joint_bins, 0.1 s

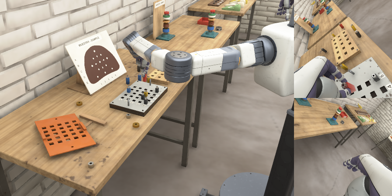R joints 118 74 -73 128 -94 113 -106, 398 -340 328, 0 0 -100, 88 -48 0, 96, tips 15 -12 123, 21 106 124, 4 106 125, -13 107 122, -28 104 102. L joints 66 93 -65 91 121 -68 -57, 452 509 119, 1 1 -100, -65 76 0, 3, tips 15 -33 125, 16 -57 126, 7 -45 64, -10 -41 57, -22 -41 52. Torso joints 655. Base. Camera -732 1107 726, 77 -40 -49, -46 -89 0

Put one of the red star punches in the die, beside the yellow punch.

128 128 128 128 128 128 128 255 128 128 128 128 128 128 128 128 128 128 128 128 128 128 128 139 138 111 136 133 130 119 0 128 128 128 128 128 128 128 128 128 128 128 128 128 128 128 129 128 128 128
